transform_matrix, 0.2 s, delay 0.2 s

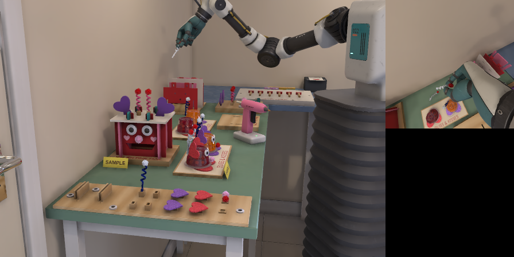R 522 -525 313, 46 48 -75, 36 -87 -34, 0, tips 16 36 124, 17 54 125, 6 45 63, -11 43 56, -22 42 51. Base. Camera 908 1117 434, -25 -93 -27, -97 26 0
matrix: 0.812 0.359 0.461 0.522 0.113 -0.871 0.479 -0.525 0.573 -0.337 -0.747 0.313; gripper: 0.000; thumb: 0.016 0.036 0.124; index: 0.017 0.054 0.125; middle: 0.006 0.045 0.063; ring: -0.011 0.043 0.056; little: -0.022 0.042 0.051
base: 0.000 0.000 0.000

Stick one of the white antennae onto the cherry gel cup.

matrix: 0.813 0.358 0.460 0.521 0.113 -0.871 0.478 -0.524 0.571 -0.336 -0.749 0.313; thumb: 0.018 0.046 0.120; index: 0.018 0.044 0.121; little: -0.022 0.042 0.050
base: -0.015 -0.024 -0.062
